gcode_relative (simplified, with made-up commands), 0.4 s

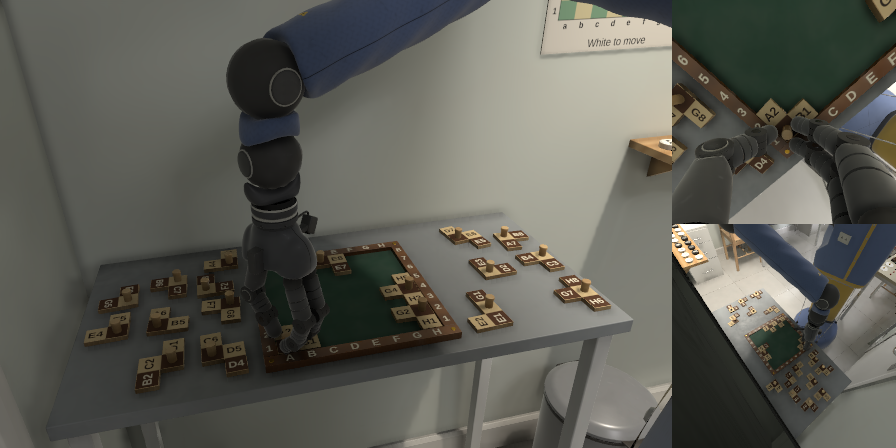R 644 39 39, 0 1 -100, -94 -35 -1, 15, tips 0 -20 177, 15 18 178, -15 18 178. Camera 96 300 514, 75 -49 -45, -56 -83 -2

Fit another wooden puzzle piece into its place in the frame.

G91 G1 X6.8 Y16.2 Z25.7 A0.2 B0.0 C10.8 S28.0
